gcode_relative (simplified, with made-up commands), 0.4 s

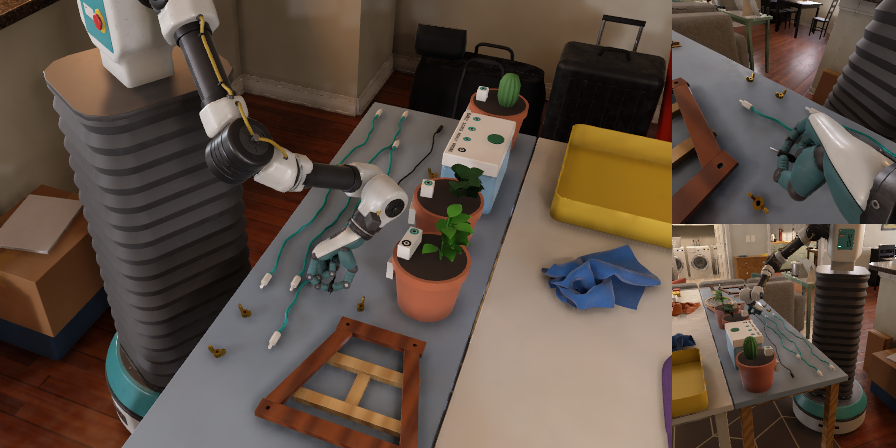R 64 -549 829, -28 -36 -89, -73 68 -5, 0, tips 18 36 106, 19 55 108, 6 45 63, -10 42 56, -22 41 51. Base. Camera -563 -1358 1844, 48 61 -63, 80 -61 2

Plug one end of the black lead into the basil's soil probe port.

G91 G1 X11.1 Y8.9 Z34.6 A-15.0 B-1.0 C-4.3 S0.0
M100 (thumb) -0.3 0.6 -1.2
M100 (index) 0.3 -1.6 -1.8
M100 (middle) 0.0 1.0 -0.9
M100 (ring) 0.4 1.7 -0.8
M100 (little) -0.4 1.0 -1.0
